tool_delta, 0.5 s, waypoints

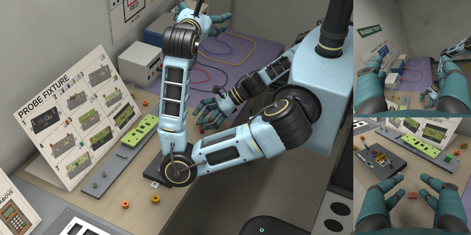R 83 1021 1120, -80 57 -17, -21 0 98, 32, tips 19 -24 131, 19 24 131, -19 23 131, -19 -23 131. L 67 560 1034, 28 18 94, 92 24 -32, 112, tips 19 66 131, 19 -66 131, -19 -66 131, -19 66 131. Base. Camera 1080, 0 67 74, 100 0 0

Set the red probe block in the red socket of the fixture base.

R483501512500500500501t500500500i500500500m500501500r500499500 L500500499 B500500500
